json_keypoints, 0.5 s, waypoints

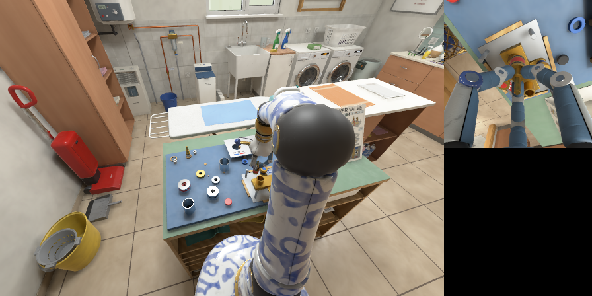R 431 -130 153, 0 0 -100, 59 -81 0, 11, tips 0 -14 145, 11 6 146, -12 7 145. Base. Camera 20 130 686, 71 -18 -68, -25 -97 0
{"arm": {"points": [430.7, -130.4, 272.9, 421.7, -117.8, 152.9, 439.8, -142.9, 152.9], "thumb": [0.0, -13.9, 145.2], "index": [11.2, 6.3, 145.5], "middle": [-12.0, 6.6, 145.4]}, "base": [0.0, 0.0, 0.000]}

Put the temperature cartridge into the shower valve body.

{"arm": {"points": [409.6, -160.2, 267.0, 403.9, -152.0, 147.0, 414.5, -168.9, 147.0], "thumb": [0.0, -5.6, 140.8], "index": [1.2, -0.7, 139.5], "middle": [-0.4, 0.3, 138.9]}, "base": [0.1, 0.0, 0.000]}
